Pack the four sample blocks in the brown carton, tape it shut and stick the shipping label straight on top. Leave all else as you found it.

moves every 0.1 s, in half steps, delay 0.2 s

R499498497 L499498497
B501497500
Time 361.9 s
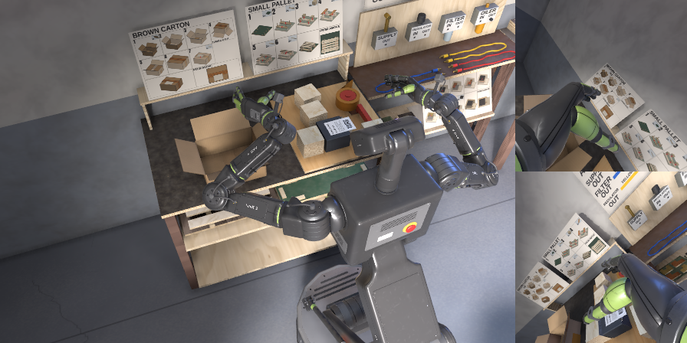C551 R603789584403516517518509598096t515488623i521606624m504606625r487607622l472604602e681833509 L481755545508518598599505491096t515512623i521394624m504394625r487393622l472396602e451795467

B502489498
B505479497
B507468495
B509458494
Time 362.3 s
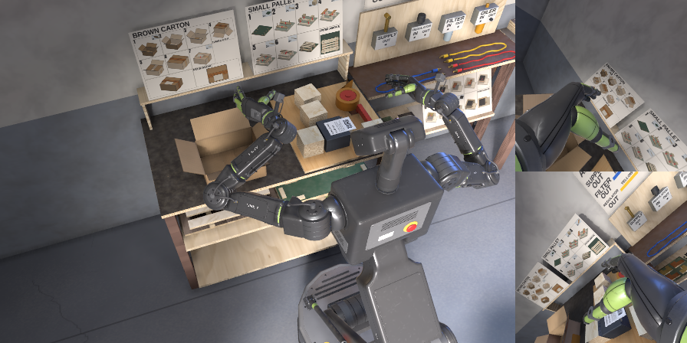C551 R605789585403517517519509598096t515488623i521606624m504606625r487607622l472604602e683833510 L482755546508518598599504491096t515512623i521394624m504394625r487393622l472396602e453795469

B511450493
B512445492
B513441491
B513438491
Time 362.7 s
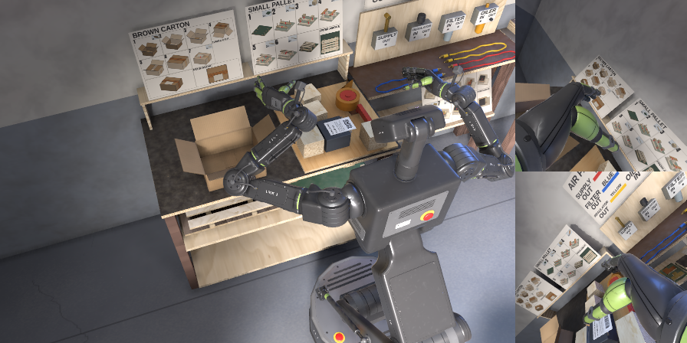C551 R625789596403516519520509597096t515488623i521606624m504606625r487607622l472604602e698833518 L502755560510518598599505489096t515512623i521394624m504394625r487393622l472396602e467795481

B514438491
R503498499 B513440491
B512443492
B511448493
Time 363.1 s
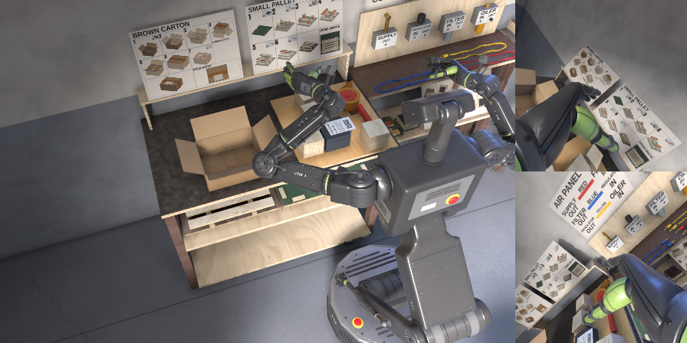C551 R651789610404516521523509597096t515488623i521606624m504606625r487607622l472604602e722833530 L527755577513518597599505486096t515512623i521394624m504394625r487393622l472396602e490795499

B510456494
B508466495
B505475496
B503485498
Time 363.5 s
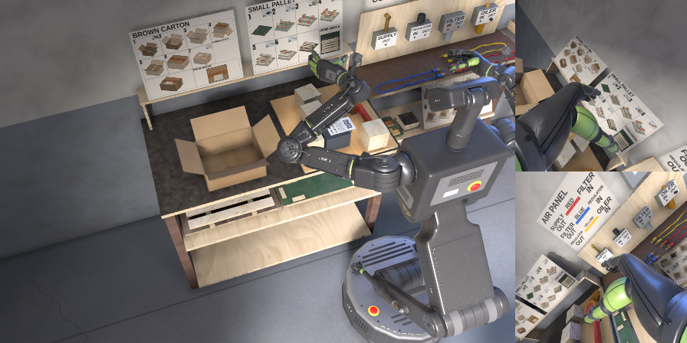C551 R671790620404516523525509596096t515488623i521606624m504606625r487607622l472604602e743833540 L547755590515519597599505484096t515512623i521394624m504394625r487393622l472396602e511795514

hold
hold
hold
hold
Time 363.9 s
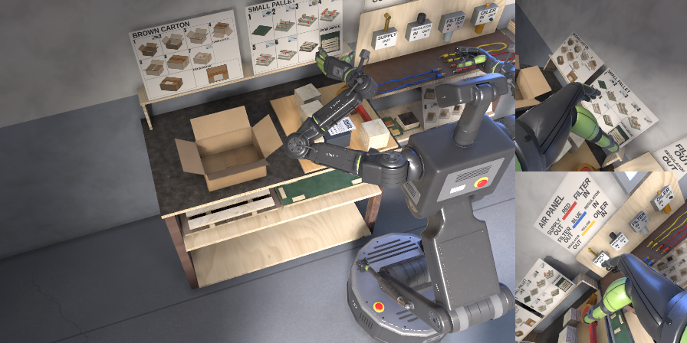C551 R678789623404516524525509596096t515488623i521606624m504606625r487607622l472604602e750833543 L553755594515518597599505484096t515512623i521394624m504394625r487393622l472396602e517795518

hold
hold
hold
hold
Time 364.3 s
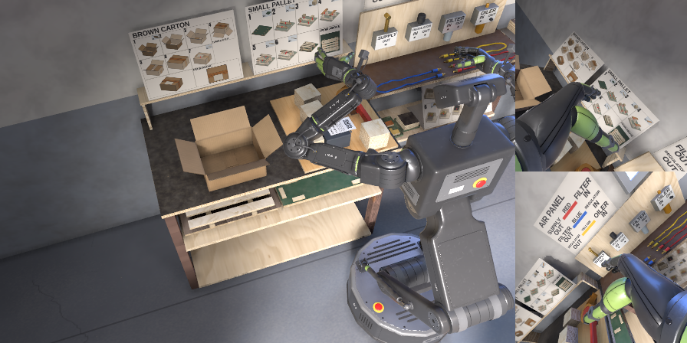C551 R678789623404516524526509596096t515488623i521606624m504606625r487607622l472604602e750833543 L553755594515518597599505484096t515512623i521394624m504394625r487393622l472396602e517795518

hold
L499496497
L500492500502500505500
L501484503504500510500
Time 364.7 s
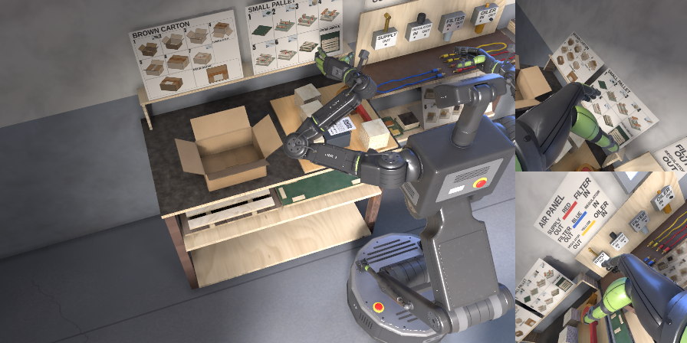C551 R678789623404516524526509596096t515488623i521606624m504606625r487607622l472604602e750833543 L553755594515518597599505484096t515512623i521394624m504394625r487393622l472396602e517795518

L502476505508502517500
L504468506510502522500
L506460507512500527500
L508452508516500535500
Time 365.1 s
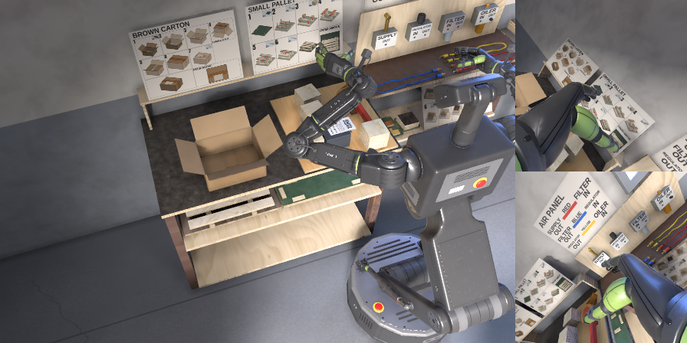C551 R678789623404516524526509596096t515488623i521606624m504606625r487607622l472604602e750833543 L553751595514516598597515483096t515512623i521394624m504394625r487393622l472396602e517794518

L512446507517500542500e494484493
L515442506518498549500e493478491
L521438502521496557500e495480491
L526436500522494566500e494478489
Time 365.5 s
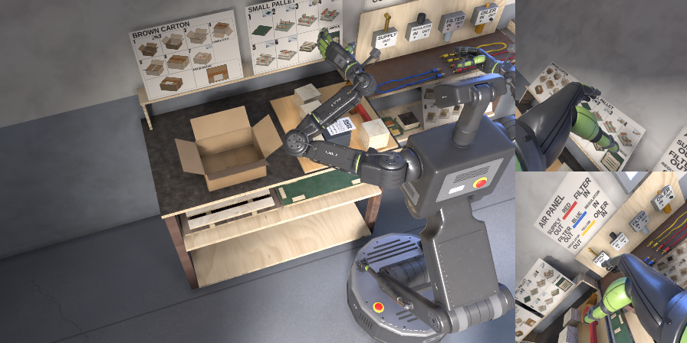C551 R678789623404516524526509596096t515488623i521606624m504606625r487607622l472604602e750833543 L555741597511508599589543486096t515512623i521394624m504394625r487393622l472396602e517791518

L534434497521490572500e495476491
L541440496522486581500e496476490
L550448495523480588500e496474490
L555458493523476594500e497474488
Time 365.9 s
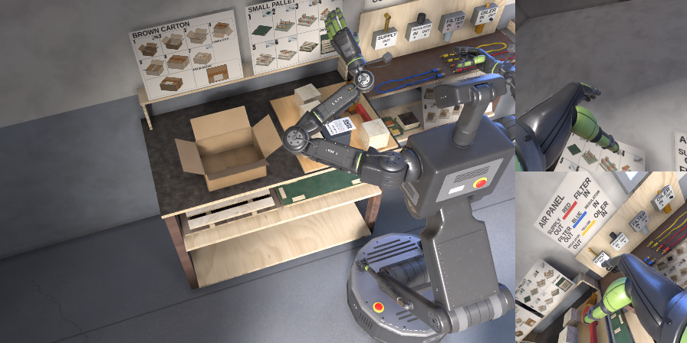C551 R678789623404516524526509596096t515488623i521606624m504606625r487607622l472604602e750833543 L562727598504497600557582501096t515512623i521394624m504394625r487393622l472396602e516786516

L561470494523472599500e496472485
L566488498524468606500e497474486
L568508505524462612500e496472483
L566530513523458619500e496474483
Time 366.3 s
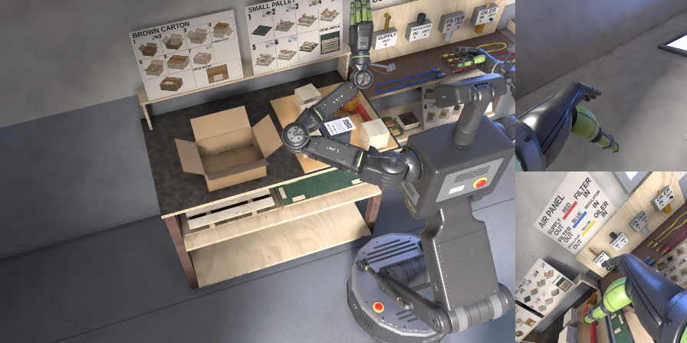C551 R678789623404516524526509596096t515488623i521606624m504606625r487607622l472604602e750833543 L574718597493478597486597521096t515512623i521394624m504394625r487393622l472396602e515780514

L561554524522458622500e499474487
L554578536519460623500e500474489
L543598547515464624500e502474494
L530616552511470622500e504476500
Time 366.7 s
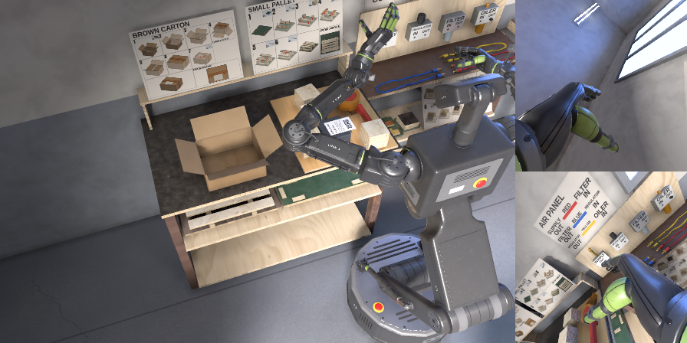C551 R678789623404516524526509596096t515488623i521606624m504606625r487607622l472604602e750833543 L588726601495455589411543516096t515512623i521394624m504394625r487393622l472396602e514774511

L520628554504476617500
L510636554498480612500e515478522
L499638549492488610500e517480527
L488640543488494606500e522476531
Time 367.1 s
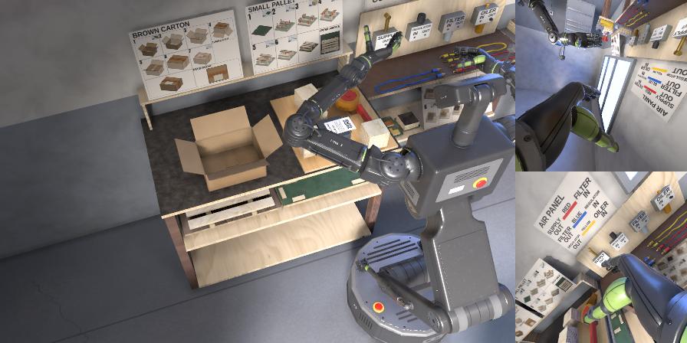C551 R678789623404516524526509596096t515488623i521606624m504606625r487607622l472604602e750833543 L595752612519454587410456497096t515512623i521394624m504394625r487393622l472396602e516768511

L480634533484498600500e526474535
L466626523480500598500e529476539
L457614514476502592500e530476537
L447602508475504589500e532476537
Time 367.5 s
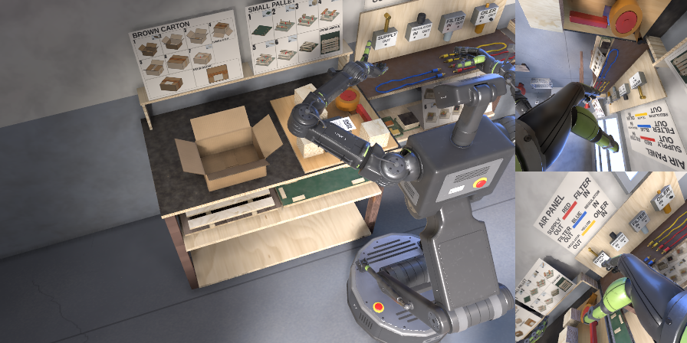C551 R678789623404516524526509596096t515488623i521606624m504606625r487607622l472604602e750833543 L593780621539482590460408499096t515512623i521394624m504394625r487393622l472396602e520764518

L439586500474504587500e533478536
L431570493474504582500e533478534
L429554489472504577500e534480532
L427536486472502571500e533482529
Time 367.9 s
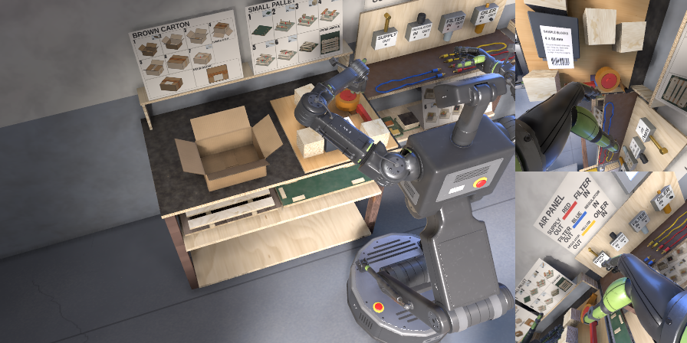C551 R678789623404516524526509596096t515488623i521606624m504606625r487607622l472604602e750833543 L580807622539532587534408518096t515512623i521394624m504394625r487393622l472396602e527759525

L429522483472500566500e532484527
L432510482473500563500e533484525
L438500482476498557500e532484522
L445492481476498551500e528488521
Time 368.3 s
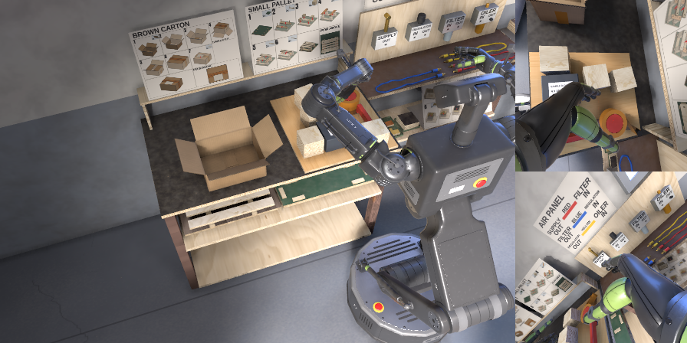C551 R678789623404516524526509596096t515488623i521606624m504606625r487607622l472604602e750833543 L563815619515564576575443533096t515512623i521394624m504394625r487393622l472396602e533756531

L451484481479496545500e525490517
L458482482481496540500e522492516
L466480483483496534500e521494513
L472482484486494529500e517496512
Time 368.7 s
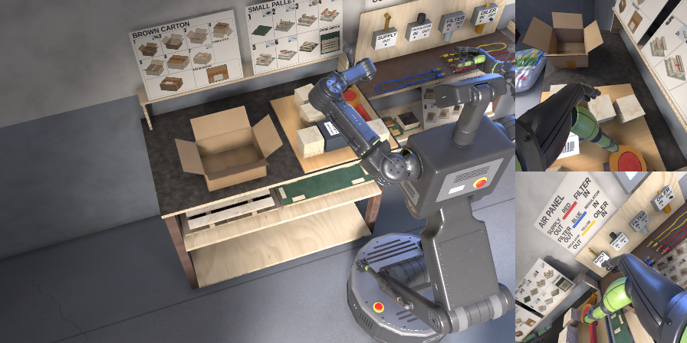C551 R678789623404516524526509596096t515488623i521606624m504606625r487607622l472604602e750833543 L551814615488576563589480540096t515512623i521394624m504394625r487393622l472396602e539753535

L478484486489494521500
L482486490491496516500
L488488493495498511500
L493492495498500506500
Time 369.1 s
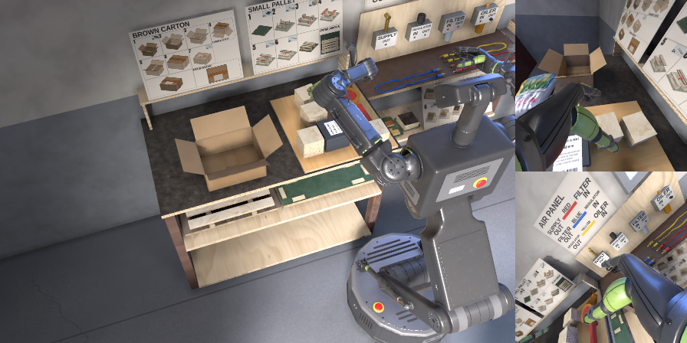C551 R678789623404516524526509596096t515488623i521606624m504606625r487607622l472604602e750833543 L544810612471579554590502544096t515512623i521394624m504394625r487393622l472396602e542751537

L497496497499500502500
hold
hold
hold
hold
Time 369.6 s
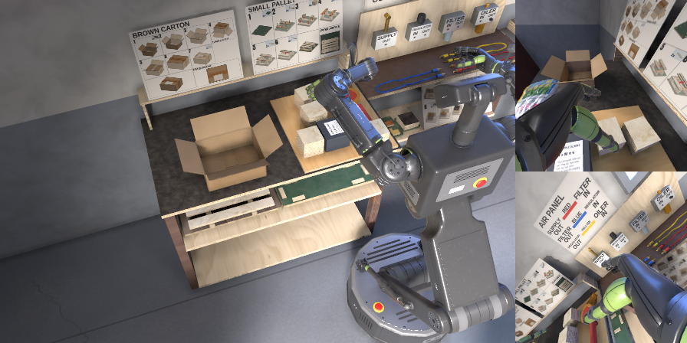C551 R678789623404516524526509596096t515488623i521606624m504606625r487607622l472604602e750833543 L543809611468579553589507545096t515512623i521394624m504394625r487393622l472396602e544751537

hold
L498498495
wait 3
L498530499
L497562501
L496578505
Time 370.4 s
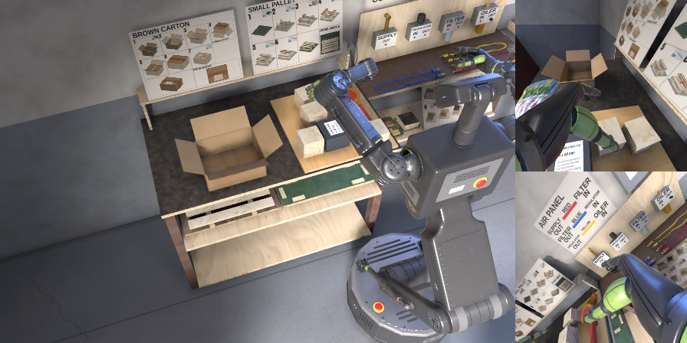C551 R678789623404516524525509596096t515488623i521606624m504606625r487607622l472604602e750833543 L543809611468579553589507545096t515512623i521394624m504394625r487393622l472396602e543751537

L495574507
L494574508
L495568507
L497542503
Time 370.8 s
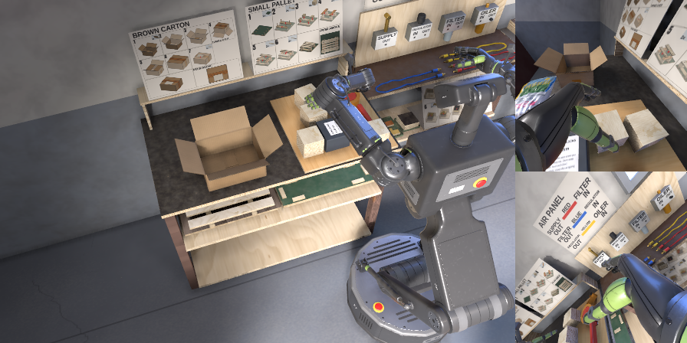C551 R678789623404516524526509596096t515488623i521606624m504606625r487607622l472604602e750833543 L543824612468579553589507545096t515512623i521394624m504394625r487393622l472396602e543759542

L498512499
hold
hold
L499498497
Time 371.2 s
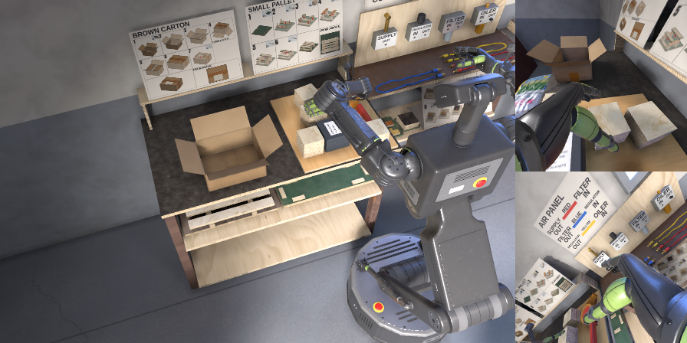C551 R678789623404516524526509596096t515488623i521606624m504606625r487607622l472604602e750833543 L542834614467578553589507545096t515512623i521394624m504394625r487393622l472396602e544764545

L498502499500498500500
L491522501500496500500
L485540504500496500500
L485544509
L489536511e499536508
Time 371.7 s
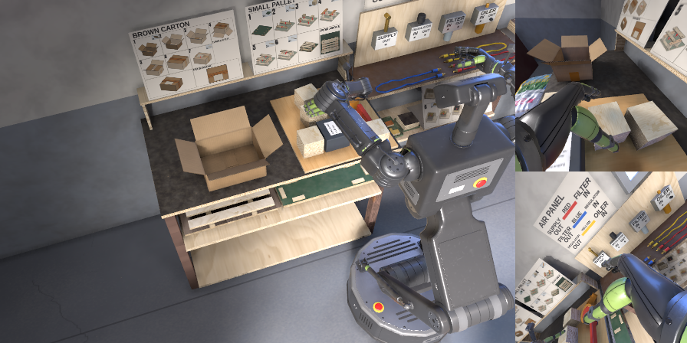C551 R678789623404516524526509596096t515488623i521606624m504606625r487607622l472604602e750833543 L541836614467578552589507546096t515512623i521394624m504394625r487393622l472396602e544766545

L491530511e497540507
L491524511e498534506
L495514507e502518505
L497504501
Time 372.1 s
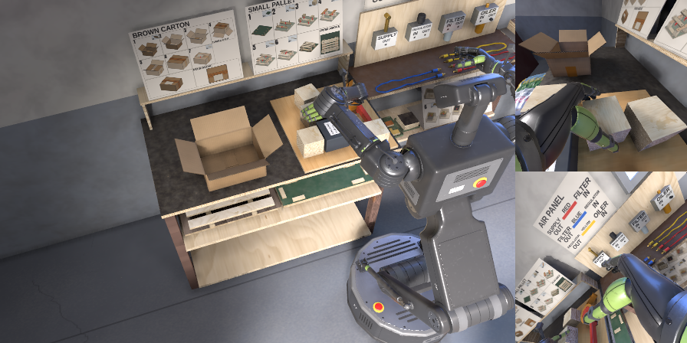C551 R678789623404516524526509596096t515488623i521606624m504606625r487607622l472604602e750833543 L539845617466579552588507547096t515512623i521394624m504394625r487393622l472396602e544773547

hold
hold
Lt500496501i500505501m500505500r500505500l500503502
hold
Lt500496501i500507501m500505500r500505500l501500500
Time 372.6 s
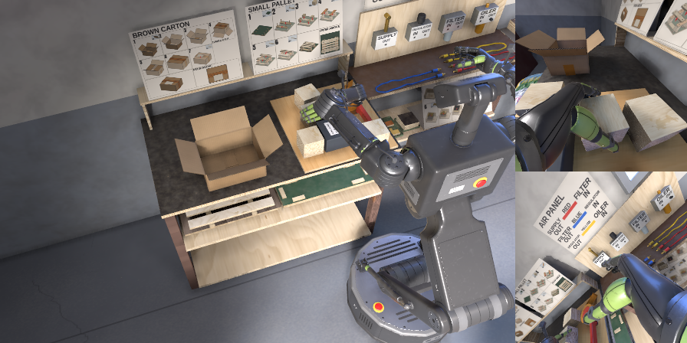C551 R678789623404516524526509596096t515488623i521606624m504606625r487607622l472604602e750833543 L538847618466578552588507546096t515512623i521394624m504394625r487393622l472395602e545776548

Lt500494500i500501500m500505500r500505500l500499499
Lt500494500m500505500r500505500
Lt500495500m500505500r500505500
Lm500499500r500501500
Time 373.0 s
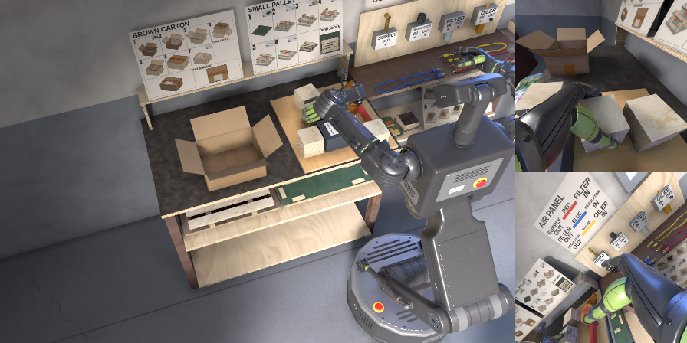C551 R678789623404516524525509596096t515488623i521606624m504606625r487607622l472604602e750833543 L538847618466578552588507546091t515506624i521400625m504400625r488400622l472397603e544776548

Lt500482502i500510502m500504501r500503500l500502501
Lt501463499i499520502m500510500r500505501l500503502
Lt502449493i499527501m500515499r500508501l500504502
L498498499500498500500i499525501m500514499
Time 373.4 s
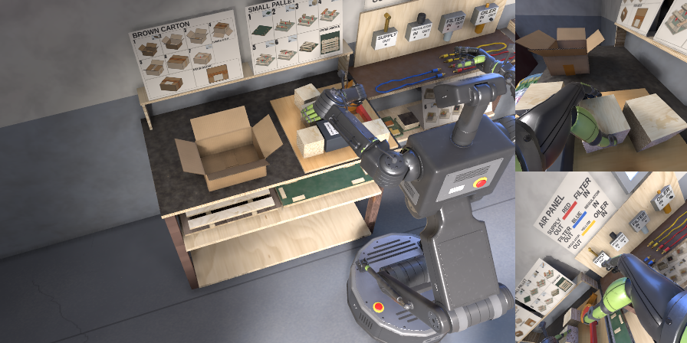C551 R678789623404516524526509596096t515488623i521606624m504606625r487607622l472604602e750833543 L538847618466578552588507546086t516502624i521401626m504402625r488402621l472399604e545776548

Lt502450492l501502501
L499498497l501500500
Li500525501l501501500
Ll501503501
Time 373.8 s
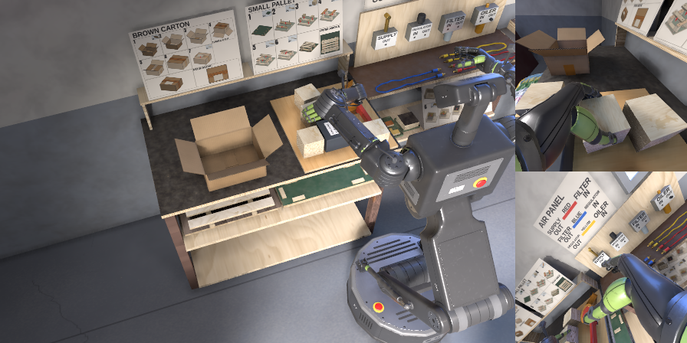C551 R678789623404516524526509596096t515488623i521606624m504606625r487607622l472604602e750833543 L538847618466579552588507547082t516500625i520403626m504403625r487403622l471400605e545776548

L499484497t501450492m501514500l501501500
L499458497t500450492l500497499
L499430497l501505503
L500414496l500499499
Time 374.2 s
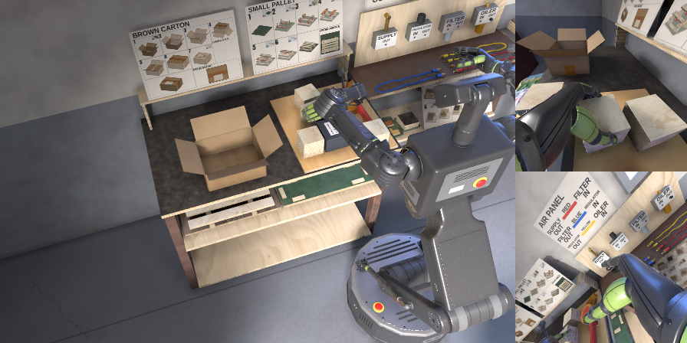C551 R678789623404516524526509596096t515488623i521606624m504606625r487607622l472604602e750833543 L538845618466579551588507547082t516500625i521403626m504403625r487403622l472400604e545775548

L499404497l500499500
L499398497
L499396497
L499394497
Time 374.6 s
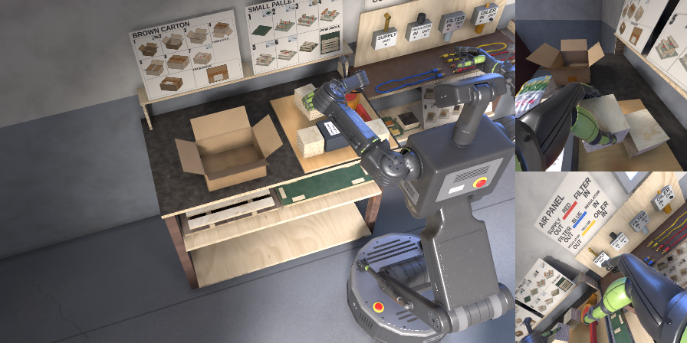C551 R678789623404516524525509596096t515488623i521606624m504606625r487607622l472604602e750833543 L538827618466579552588507547082t515500625i521403626m504403626r487403622l472398604e543766545

L499418497
L499460497
L499490497
hold
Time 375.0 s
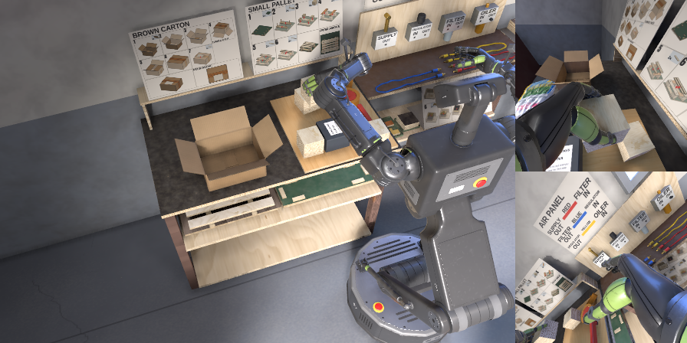C551 R678789623404516524525509596096t515488623i521606624m504606625r487607622l472604602e750833543 L538808618466579551588507547082t515500625i521403626m504403626r487403622l472398604e543756540

L499496497502500501500
L500496496
hold
L479494489
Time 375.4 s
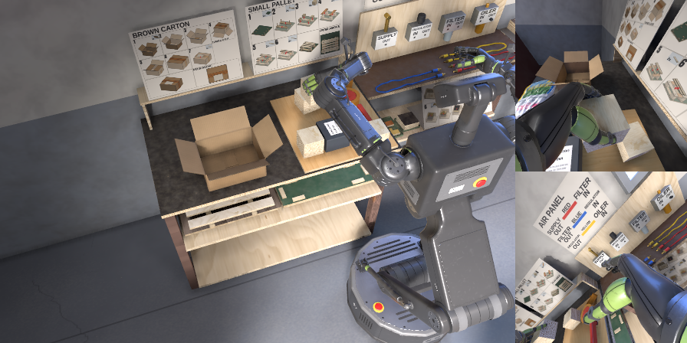C551 R678789623404516524526509596096t515488623i521606624m504606625r487607622l472604602e750833543 L538808618466579552588507547082t515500625i521403626m504403626r487403622l472398604e543756540

L441492475500502500500
L411492464500504500500
L402490460
L405490462500502500500
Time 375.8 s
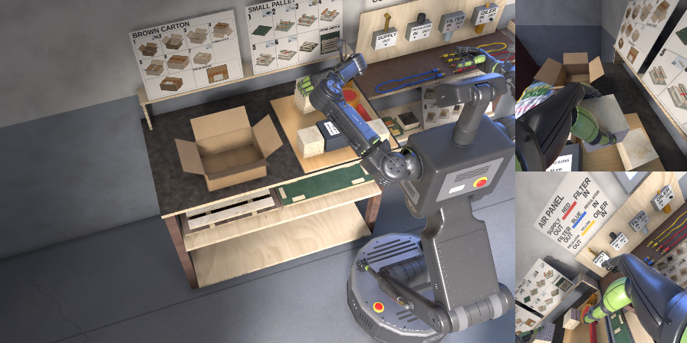C551 R678789623404516524525509596096t515488623i521606624m504606625r487607622l472604602e750833543 L533808616466578552588507547082t515500625i521403626m504403626r487403622l472398604e539755537

L407490463500502500500e455500442
L409490463500504500500
L407488463e453522441
L407488463502502501500
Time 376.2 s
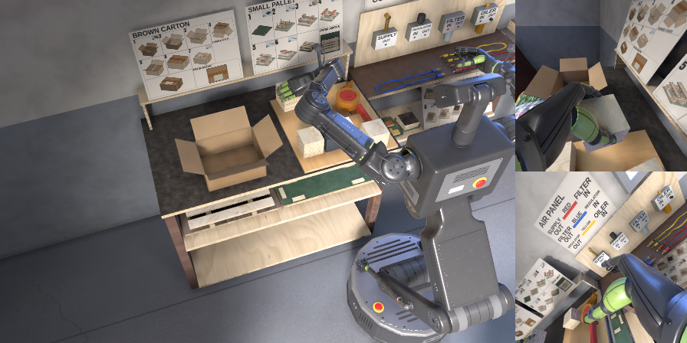C551 R678789623404516524525509596096t515488623i521606624m504606625r487607622l472604602e750833543 L509807607468579553589507544082t515500625i521403626m504403626r487403622l472398604e528756524

L405490462502502501500
L408490461
L412492461500502500500e470532448
L418494452500504500500
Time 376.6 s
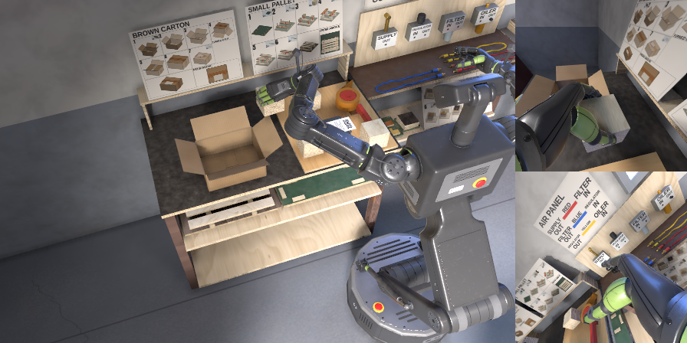C551 R677789623404516524525509596096t515488623i521606624m504606625r487607622l472604602e750833543 L489806600469578554590507543082t515500625i521403626m504403626r487403622l472398604e518760511

L423500441501504503500
L431504433501504503500
L438510426
L442510421500504500500
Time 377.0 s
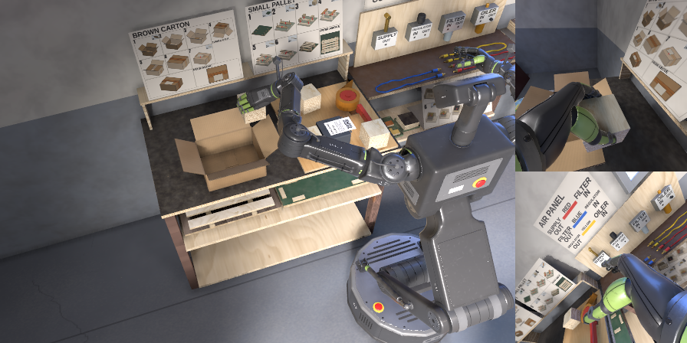C551 R677789623404516524525509596096t515488623i521606624m504606625r487607622l472604602e750833543 L471806589470578554591507540082t515500625i521403626m504403626r487403622l472398604e512766499

L445510420502504501500
L458508436t503451492m500515499r501508501
L481502468
hold
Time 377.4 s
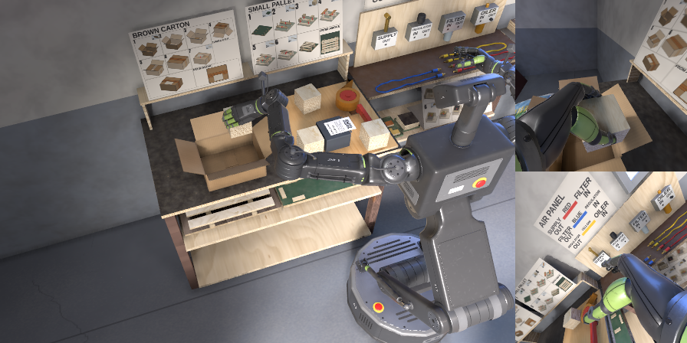C551 R677789623404516524525509596096t515488623i521606624m504606625r487607622l472604602e750833543 L458810572472578555592507538082t515500625i521403626m504403626r487403622l472398604e509774482

hold
hold
hold
hold
